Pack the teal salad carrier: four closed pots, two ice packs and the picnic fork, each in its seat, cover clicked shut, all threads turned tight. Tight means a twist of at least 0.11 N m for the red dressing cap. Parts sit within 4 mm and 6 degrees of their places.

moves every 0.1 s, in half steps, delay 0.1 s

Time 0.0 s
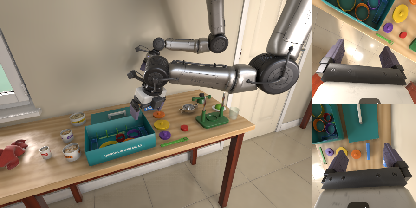C527 R478575497450585483464497593094e583535498 L486578385474591531579502562094e580539367

hold
L499500502505500504500
L499498502513500511500
L498498504522500515500
L497498505524502519500
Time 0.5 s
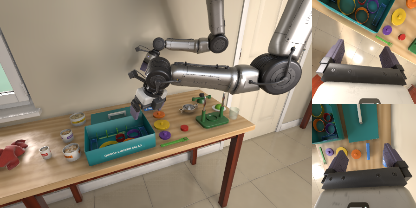C527 R478575497450585483464497593094e583535498 L486577386468586539579502562094e583539367

L496498503523500518500
L497496501518500513500
L499498502510500507500
L500500500503500504500
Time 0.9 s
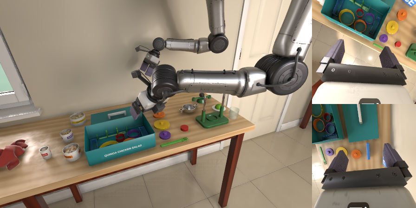C527 R478575497450585483464497593094e583535498 L485577386460577549579502562094e586540367

L500500500
hold
hold
R500504500 L500504500
R500514500e500514500 L500514500e499514497
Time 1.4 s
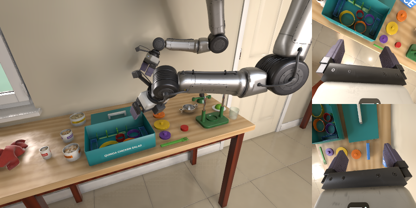C527 R478575497450585483464497593094e583535498 L485577386459577549579502562094e586540367

R500528500e500530500 L500526500e499530497
R500538500e500540500 L500538500e501540498
R500548500e501542498 L500548500e500540500
R500552500e499542497 L500552500e500542500
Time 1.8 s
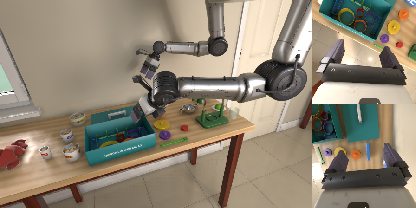C527 R478582497450585483464497593094e583542498 L485584386459577549579502562094e586547367

R500546500e500542500 L500546500e500542500
R500540500e500542500 L500540500e500542500
R500538500e500542500 L500540500e500542500
R500542500e500542500 L500544500e500542500
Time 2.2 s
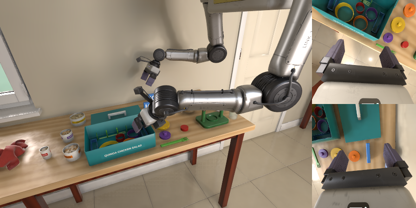C527 R478592497450585483464497593094e583551498 L485594386459577549579502562094e586557367

R500542500e500542500 L500542500e500542500
R500542500e500542500 L500540500e500542500
R500540500e500542500 L500540500e500542500
R500540500e500542500 L500540500e500542500
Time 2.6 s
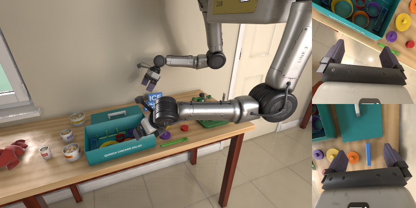C527 R478601497450585483464497593094e583561498 L485603386459577549579502562094e586566367

R500540500e500542500 L500540500e500542500
R500534500e501540503 L500534500e500542500
R500524500e501534503 L500524500e500536500
hold
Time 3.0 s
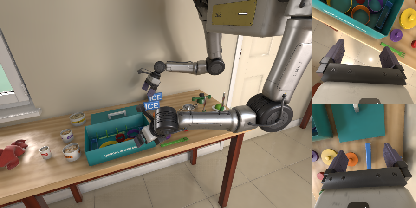C527 R478609497450585483464497593094e583569498 L486611386459577549579502562094e586575367

R500502500
hold
hold
hold
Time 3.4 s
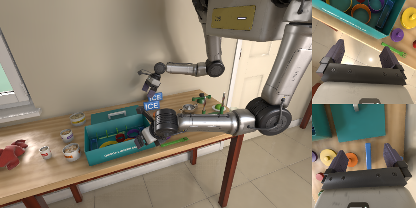C527 R478609497450585483464497593094e583570498 L485612386459577549579502562094e586575367

L512502512496514498474
L524502527494532495500
L540502546486554491500
L553504559479572492500
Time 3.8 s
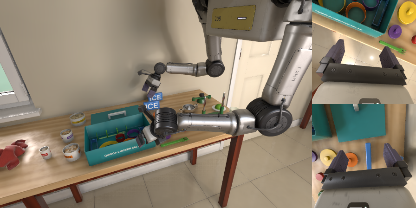C527 R478610497450585483464497593094e583570498 L491612392474581553591502542089e584575364

L566504570474586494500
L571504577473596496500
L571512577471600499500
L569520574472600507500
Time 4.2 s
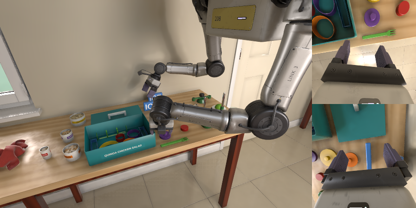C527 R478610497450585483464497593094e583570498 L505614408509591540597502474068e577573360

L568530575474600512500e463492502
L566540574477600515500e464492509
L562546573482598518500e472494517
L557544570488594521500e478494523
